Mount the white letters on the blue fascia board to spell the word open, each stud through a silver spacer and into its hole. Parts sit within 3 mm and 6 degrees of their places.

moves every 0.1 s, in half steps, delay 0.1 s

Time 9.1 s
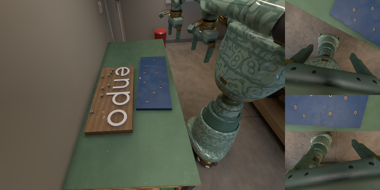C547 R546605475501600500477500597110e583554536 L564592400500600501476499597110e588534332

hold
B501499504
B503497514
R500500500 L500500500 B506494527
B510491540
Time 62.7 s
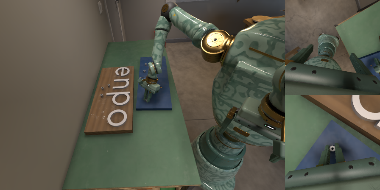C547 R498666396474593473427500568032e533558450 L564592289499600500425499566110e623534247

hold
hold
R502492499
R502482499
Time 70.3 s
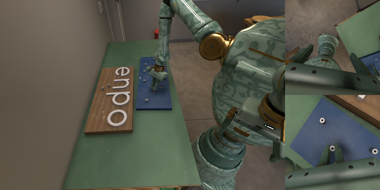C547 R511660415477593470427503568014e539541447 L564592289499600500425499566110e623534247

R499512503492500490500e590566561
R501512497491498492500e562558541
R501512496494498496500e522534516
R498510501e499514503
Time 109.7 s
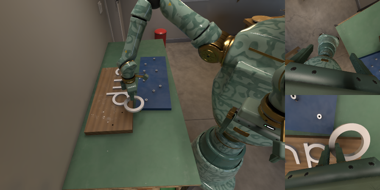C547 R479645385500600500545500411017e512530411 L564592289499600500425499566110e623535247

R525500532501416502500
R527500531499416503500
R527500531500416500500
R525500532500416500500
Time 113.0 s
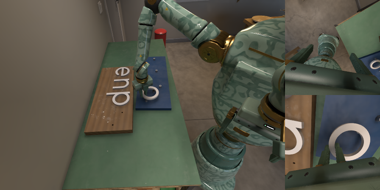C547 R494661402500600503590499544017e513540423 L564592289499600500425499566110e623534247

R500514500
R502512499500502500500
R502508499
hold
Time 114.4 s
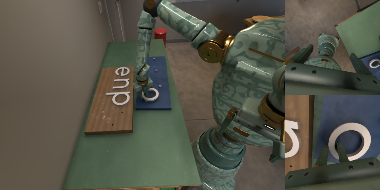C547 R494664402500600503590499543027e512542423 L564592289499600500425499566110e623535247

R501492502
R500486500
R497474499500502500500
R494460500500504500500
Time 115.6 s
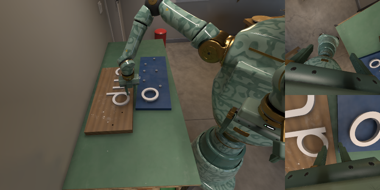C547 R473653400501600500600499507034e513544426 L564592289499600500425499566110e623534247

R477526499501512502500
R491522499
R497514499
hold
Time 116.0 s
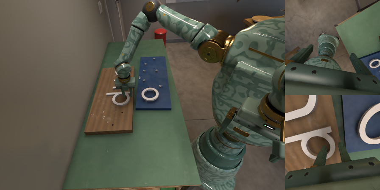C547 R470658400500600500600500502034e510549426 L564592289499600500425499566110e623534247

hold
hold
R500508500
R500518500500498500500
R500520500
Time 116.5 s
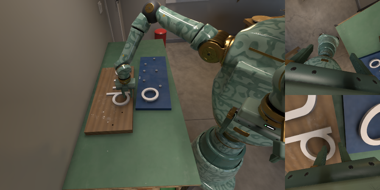C547 R470660400500600500600500502034e510551426 L564592289499600500425499566110e623534247

R500516500
R500512500
R500508500498500501466
hold
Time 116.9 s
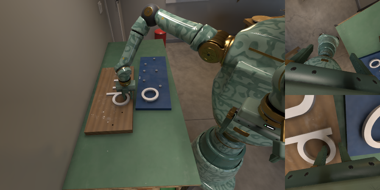C547 R470663400500600500600500503030e509553426 L564592289499600500425499566110e623534247

R500498500500500500500
hold
hold
R501490502
R501476502
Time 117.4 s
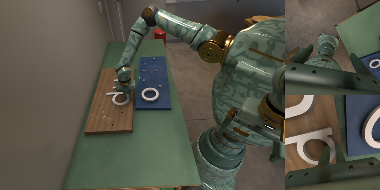C547 R469663400500600500600500503017e509553426 L564592289499600500425499566110e623534247

R502456499
R504442499
R503436501500504500500
R504438505500510500500
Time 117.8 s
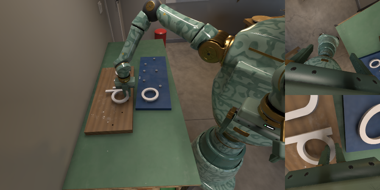C547 R470653400500600500600500502017e513544425 L564592289499600500425499566110e623534247

R511454513499528498500
R518474522499550498500
R521490527501566497500
R525496530501576497500
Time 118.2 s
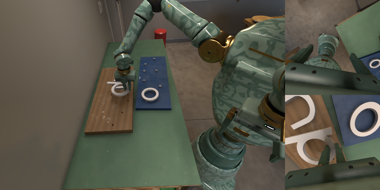C547 R472645404500600500597500475017e517536425 L564592289499600500425499566110e623534247

R526500534502580499500
R528500533500580500500
R528500533499580498500
R526500534501578497500
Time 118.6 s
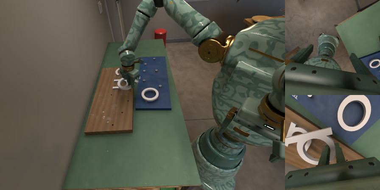C547 R478645410500600500566500425017e520532425 L564592289499600500425499566110e623534247

R526500534501578497500
R525500532502580499500
R525500532502580499500
R528500533499580498500
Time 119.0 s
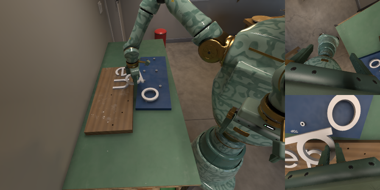C547 R483645417500600500512500401017e521528423 L564592289499600500425499566110e623534247

R528500533499580498500
R526498534502580499500
R526498534501580497500
R528500533501578497500
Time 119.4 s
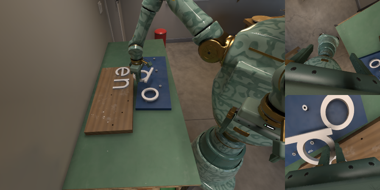C547 R489645425500600500453500412017e522526422 L564592289499600500425499566110e623534247

R526500534501578497500
R526500534499580498500
R525500532500580500500
R527502531502578499500
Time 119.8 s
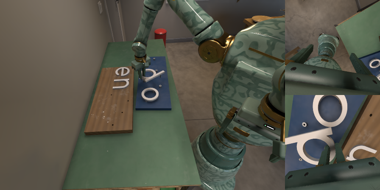C547 R494645432500600500411500455017e523525422 L564592289499600500425499566110e623534247

R524506528501568497500
R518512523499556498500
R511516515499536498500
R506516506500516500500
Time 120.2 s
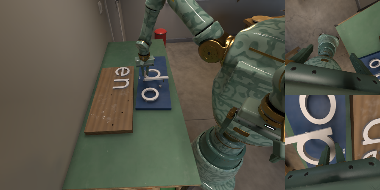C547 R499647437500600500400500501017e523526423 L564592289499600500425499566110e623534247

R503508501500504500500
hold
hold
R500500500500500500500
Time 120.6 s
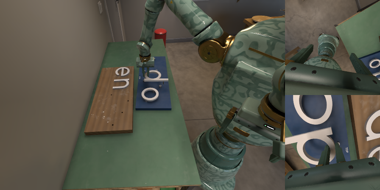C547 R499649438500600500400500505017e522527423 L564592289499600500425499566110e623534247

hold
R491504505502500499500
R480508511504498501500
R479514513506498500500
R484516509
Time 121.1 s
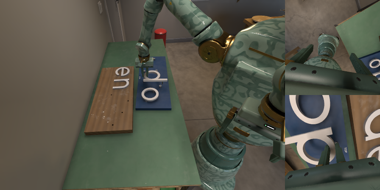C547 R497650439500600502400500504017e519530422 L564592289499600500425499566110e623534247

R491516505
R497512503
R502512499
R502510499
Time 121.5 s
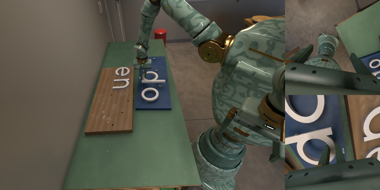C547 R495654440500600503400500504017e517533423 L564592289499600500425499566110e623534247

R500510500
R500510500
hold
hold
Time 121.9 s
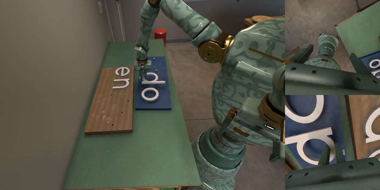C547 R495656440500600503400500504017e516534423 L564592289499600500425499566110e623534247

hold
hold
hold
R500506500
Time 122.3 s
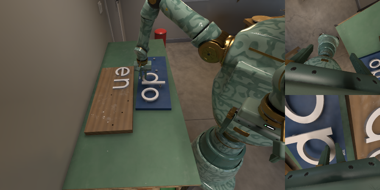C547 R495656440500600503400500504017e516534423 L564592289499600500425499566110e623534247

R500512500
R500516500
R502518499
R502518499
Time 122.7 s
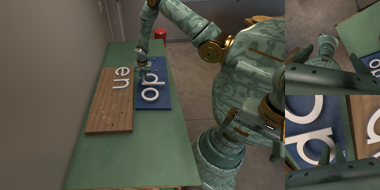C547 R495659440500600503400500504017e515537424 L564592289499600500425499566110e623534247

R502516499
R501516497
R501510497
R501502497500500500500
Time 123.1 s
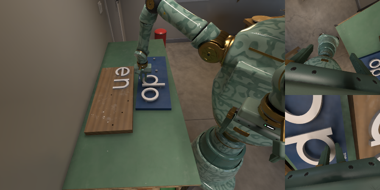C547 R495662440500600504400500504017e514539424 L564592290499600500425499566110e623534247

hold
hold
R501504497497500499510
hold
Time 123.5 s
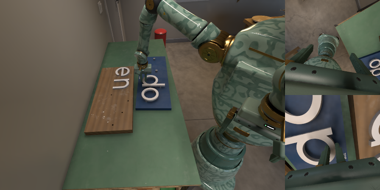C547 R495662440500600504400500504017e514540424 L564592289499600500425499566110e623534247

R500502500
hold
R502496499
R502488499
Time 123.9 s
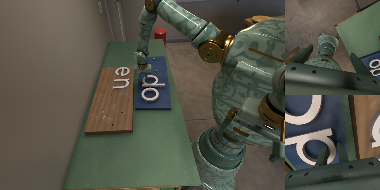C547 R495663440501600503400500504027e514540424 L564592289499600500425499566110e623534247

R499476503
R490464509
R482456521500500500507
R461464542498498501500
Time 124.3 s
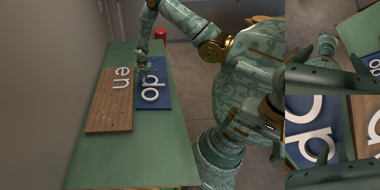C547 R493657441500600503400500504027e516535423 L564592289499600500425499566110e623534247

R442478561498496501500
R431488573498496501500
R426492577496496501500
R426496577496496501500
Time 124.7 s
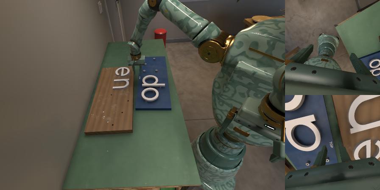C547 R481652455500600502400500501034e516542429 L564592289499600500425499566110e623535247

R428498576498496501500
R442510561499496503500
R459522543
R480526521
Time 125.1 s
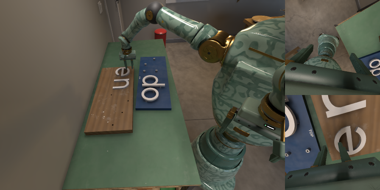C547 R467653469500600499400500498034e513558433 L564592289499600500425499566110e623535247

R494522508
R501512502
hold
R500500500500500500500
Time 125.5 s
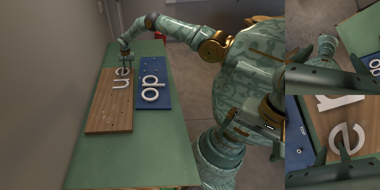C547 R465657471500600500400500498034e513562433 L564592289499600500425499566110e623534247

hold
hold
R503510497
R505520496500498500500
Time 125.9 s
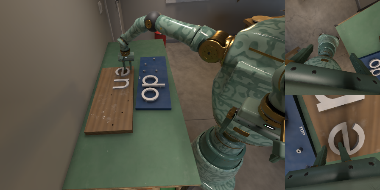C547 R465657471500600500400500498034e513563434 L564592289499600500425499566110e623534247

R503522497
R502518499
R502512499
R502506499500500500466
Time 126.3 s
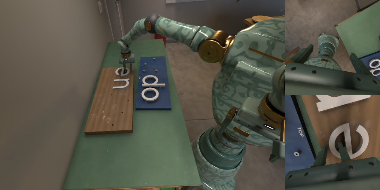C547 R466662471500600500400500497034e512566434 L564592289499600500425499566110e623534247

R500502500
hold
hold
R500498500
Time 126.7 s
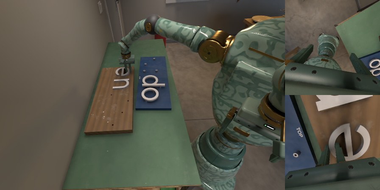C547 R466662471500600500400500497017e512566434 L564592289499600500425499566110e623534247

R500490500
R500476500
R502454499
R503438501
R503432501500494500500
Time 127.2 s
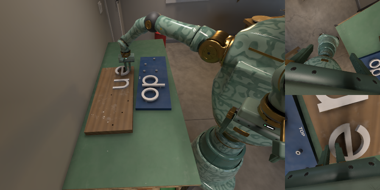C547 R466656471500600500400500497017e513559433 L564592289499600500425499566110e623534247

R505438503500486500500
R508458506500464500500
R514476510500442500500
R519490513501428502500
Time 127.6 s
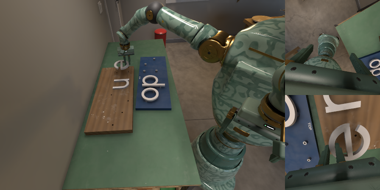C547 R467645471500600500402500478017e515552433 L564592289499600500425499566110e623534247

R521496514501420502500
R521500512501418502500
R521500512501418502500
R521500514501416502500
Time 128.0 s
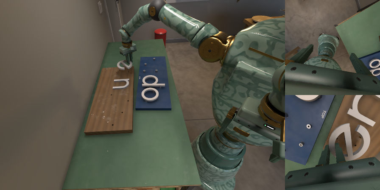C547 R472644474500600500431500427017e519550436 L564592289499600500425499566110e623534247

R521498514501416502500
R521498514501418502500
R521498512501418502500
R521498512501416502500
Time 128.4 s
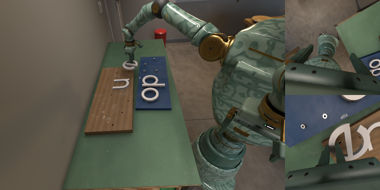C547 R476644477500600500487500401017e524549440 L564592289499600500425499566110e623535247

R521500514501416502500e528502522
R521500514501416502500
R520498515501418502500
R521498514501418502500
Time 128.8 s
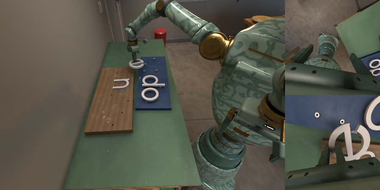C547 R481644480500600500548500412017e529549444 L564592289499600500425499566110e623535247

R521498514501416502500
R521498514501416502500
R521500512500420500500
R518506511500428500500
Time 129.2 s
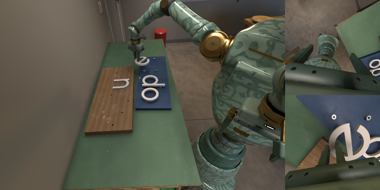C547 R486644483500600500590500457017e535550448 L564592289499600500425499566110e623535247

R514514510500440500500
R508518506500462500500
R504516501500482500500
R502510499
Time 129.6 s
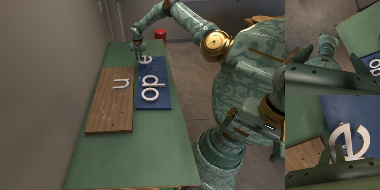C547 R488648485500600500600500493017e536553450 L564592290499600500425499566110e623535247

hold
hold
hold
R511500488503500501500
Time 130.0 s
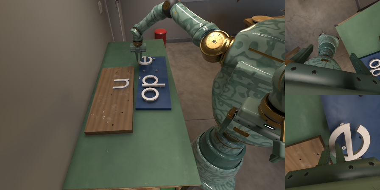C547 R488649485500600500600500494017e536553450 L564592289499600500425499566110e623535247

R522502476504500501500
R527504468504500499500
R529504465
R527506466501500497500
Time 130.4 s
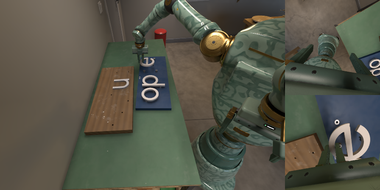C547 R493650479500600502600500495017e539547449 L564592289499600500425499566110e623535247

R526508470504500499500
R520508477
R513508483
R506510492499500498500
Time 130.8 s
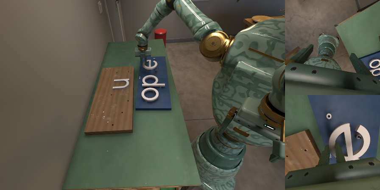C547 R497652474500600504600500495017e539544448 L564592289499600500425499566110e623535247

R502512499
R500512500
R500510500
R502510499
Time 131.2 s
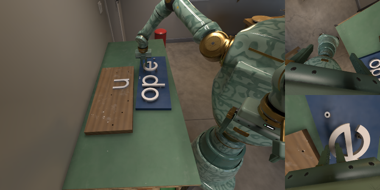C547 R497654473501600504600499495017e538545448 L564592289499600500425499566110e623535247

R503510501
R500506500
hold
hold
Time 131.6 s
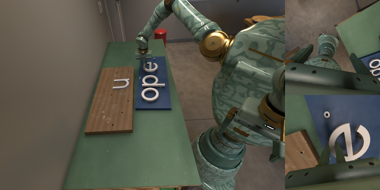C547 R497656473501600504600499495017e538547448 L564592289499600500425499566110e623535247

hold
R502506499
R502512499
R500516500
R500518500502500499500
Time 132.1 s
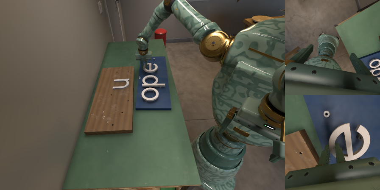C547 R497658473501600504600499495017e537548448 L564592289499600500425499566110e623535247

R500518500
R501514502
R502510499
R502508499
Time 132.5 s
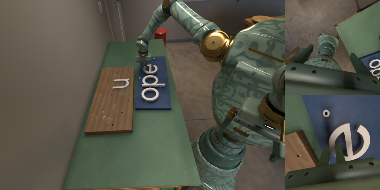C547 R497662473501600505600499495017e535550448 L564592289499600500425499566110e623535247

hold
hold
hold
R500500500500500500510
hold
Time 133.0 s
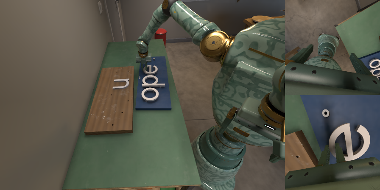C547 R497662473501600505600499495018e535551448 L564592289499600500425499566110e623535247

hold
hold
hold
R500488500
R500474500500502500500
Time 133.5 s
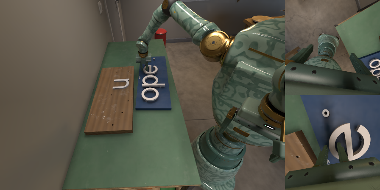C547 R497662473501600505600499495027e535550448 L564592289499600500425499566110e623535247

R492462494500512500500
R476456485498524501507
R451466468498546501500
R430482454498568501500
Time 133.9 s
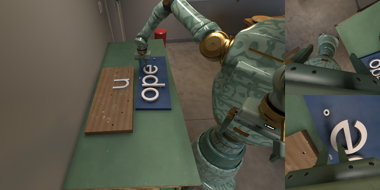C547 R493654471501600504598499481034e534545445 L564592289499600500425499566110e623535247

R419494447496580499500
R415496446496582499500
R415496446498582501500
R414496444499582503500
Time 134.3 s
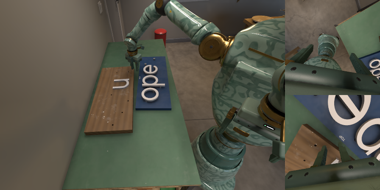C547 R475652460502600501571499430034e522549438 L564592289499600500425499566110e623535247

R414496444499582503500
R417498447499580503500
R432510459499566503500
R450520470499548503500
